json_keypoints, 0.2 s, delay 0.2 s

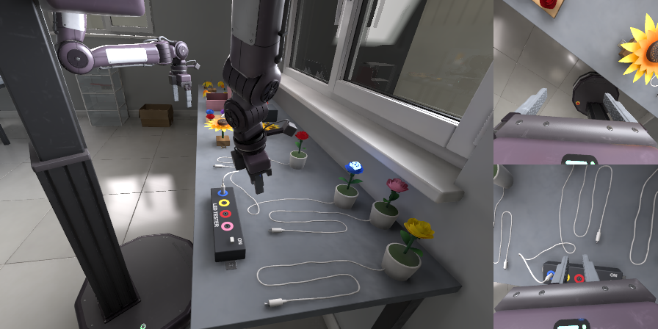R 238 -390 126, 27 4 -96, -38 -91 -15, 26. L 366 249 167, 0 0 -100, 0 -100 0, 110. Base. Camera -102 -720 456, 58 64 -50, 76 -65 5
{"right": {"points": [205.4, -395.2, 240.9, 246.9, -369.5, 128.9, 229.3, -411.1, 122.2]}, "left": {"points": [366.1, 249.0, 287.3, 365.7, 184.1, 167.3, 365.8, 314.1, 167.4]}, "base": [0.0, 0.0, 0.000]}

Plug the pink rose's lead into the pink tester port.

{"right": {"points": [252.8, -447.8, 223.8, 265.0, -415.0, 106.7, 241.4, -453.9, 102.3]}, "left": {"points": [365.9, 249.0, 287.3, 365.7, 184.0, 167.3, 365.8, 314.0, 167.3]}}
